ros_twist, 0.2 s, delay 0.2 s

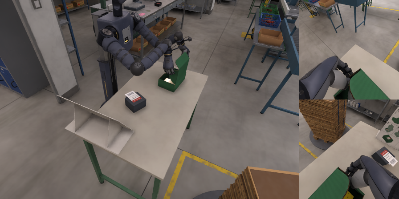R 559 -78 989, 30 34 -89, 14 -94 -31, 0, tips 16 39 124, 21 53 125, 4 52 125, -12 49 121, -28 50 109. L 600 150 989, 17 -42 -89, -46 -83 30, 0, tips 15 -38 124, 21 -52 125, 5 -51 125, -13 -49 122, -27 -49 109. Base. Camera 783 -1200 1721, -25 69 -68, 92 38 4

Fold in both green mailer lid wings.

right_twist: {linear: {x: 0.001, y: 0.025, z: 0.006}, angular: {x: 0.12, y: 0.00, z: -0.07}}
right_gripper: {position: 0.000}
right_thumb: {thumb_x: -0.006, thumb_y: -0.102, thumb_z: 0.055}
right_index: {index_x: 0.003, index_y: 0.050, index_z: 0.027}
right_middle: {middle_x: -0.004, middle_y: 0.027, middle_z: 0.011}
right_ring: {ring_x: -0.003, ring_y: 0.010, ring_z: 0.002}
right_little: {little_x: 0.000, little_y: 0.000, little_z: 0.000}
left_twist: {linear: {x: -0.006, y: -0.030, z: 0.004}, angular: {x: -0.14, y: 0.03, z: 0.06}}
left_gripper: {position: 0.000}
left_thumb: {thumb_x: -0.008, thumb_y: 0.103, thumb_z: 0.051}
left_index: {index_x: 0.002, index_y: -0.044, index_z: 0.019}
left_middle: {middle_x: -0.001, middle_y: -0.029, middle_z: 0.013}
left_ring: {ring_x: -0.007, ring_y: -0.024, ring_z: 0.009}
left_little: {little_x: 0.000, little_y: 0.000, little_z: 0.000}
cmd_vel: {linear: {x: 0.000, y: 0.000}, angular: {z: 0.00}}
